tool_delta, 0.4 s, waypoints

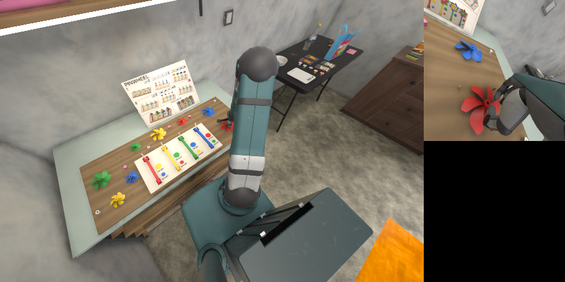R 114 721 608, 0 100 0, 8 0 100, 9, tips 18 30 107, 18 64 108, 6 43 74. Base. Camera 752, 0 84 55, 100 0 0

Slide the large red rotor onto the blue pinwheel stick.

R507500512500500498501t500500501i500500500m500500500 B500500500
